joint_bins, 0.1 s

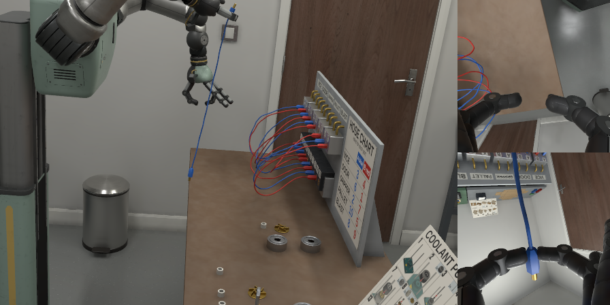R joints 139 11 -96 125 -55 -29 94, 479 169 594, 74 58 -34, -56 81 16, 8, tips 0 -15 127, 23 87 141, 0 10 130, -23 78 145. L joints 123 81 -126 129 -77 -3 116, 407 385 244, 14 -3 -99, -93 34 -14, 26, tips 0 22 129, 23 -101 130, 0 -21 131, -23 -103 129. Torso joints 890. Base. Camera 428 -1663 818, 4 94 -34, 100 -1 9

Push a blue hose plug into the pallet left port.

127 122 125 128 123 126 137 0 128 128 128 128 128 128 128 128 128 128 128 128 128 128 128 128 128 128 128 52 128 128 128 128 128 128 128 128 128 128 128 128 127 128 128 128
